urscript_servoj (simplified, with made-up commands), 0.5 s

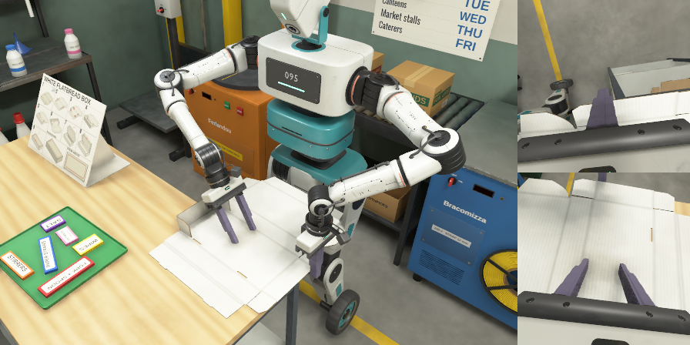R joints 82 23 -108 95 -89 40 -20, 433 54 839, 1 52 -86, 100 -3 0, 65. L joints 95 58 -122 109 83 -64 -40, 405 302 825, 0 1 -100, 100 -2 0, 0. Torso joints 391. Base. Camera 1120 746 1784, -60 -54 -59, -66 75 -2
right: servoj([1.4238, 0.4027, -1.8839, 1.6573, -1.5561, 0.6957, -0.3510])
right: rq_move(126)
left: servoj([1.6582, 1.0202, -2.1278, 1.9067, 1.4466, -1.1118, -0.6916])
left: rq_move(255)
set_torso([0.391])
set_base([0.000, 0.000, 0.0000])

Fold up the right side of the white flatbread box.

right: servoj([1.4103, 0.3928, -1.8941, 1.6360, -1.5468, 0.7099, -0.3642])
right: rq_move(124)
left: servoj([1.7667, 0.9576, -2.1085, 1.9343, 1.5482, -1.1881, -0.6438])
set_torso([0.386])
set_base([0.000, 0.000, -0.0006])
